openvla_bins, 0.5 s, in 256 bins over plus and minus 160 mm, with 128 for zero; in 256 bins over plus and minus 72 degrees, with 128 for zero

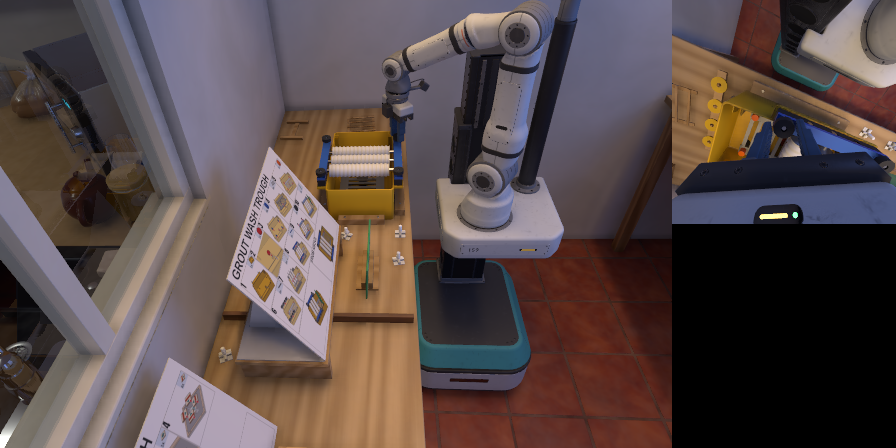R 193 -281 1467, 9 74 66, 41 58 -70, 34. Base. Camera 964, -8 -74 -67

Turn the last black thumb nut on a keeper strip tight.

128 128 128 119 52 59 79 128 128 128
